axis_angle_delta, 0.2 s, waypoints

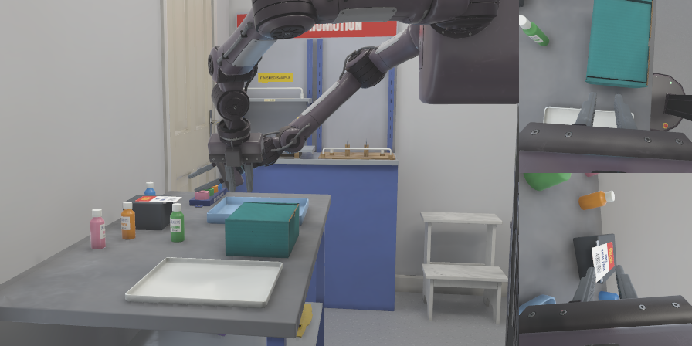R 726 -283 125, 88 24 -40, 40 5 91, 30. L 511 16 170, 2 -42 -91, -100 -9 2, 27. Base. Camera 141 1303 388, 24 -96 -14, -97 -25 -1

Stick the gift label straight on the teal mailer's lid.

right position: 2.8 -0.3 -3.5; rotation: 0.76 0.57 -0.30 0.9
left position: 0.0 0.0 0.0; rotation: 0.92 0.37 -0.11 0.5
base: 0.0 0.0 0.0
